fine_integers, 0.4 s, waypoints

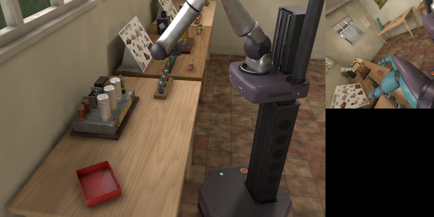R 388 -270 1138, 9 -97 -22, -100 -7 -6, 92, tips 15 -7 124, 24 98 125, 6 101 125, -10 40 66, -21 39 60. Base. Camera 678 1141 1641, -14 -84 -53, -98 18 -2
38764,-26963,113820,14098,-13782,11966,9218,1524,-746,12423,2383,9832,12540,598,10112,12530,-992,4036,6634,-2123,3938,5979,0,0,0

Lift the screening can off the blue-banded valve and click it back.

44705,-25591,112342,17718,-9194,11553,8881,1522,-489,12492,2384,9861,12555,598,9912,12530,-989,4027,6618,-2139,3942,5958,-21,-16,0
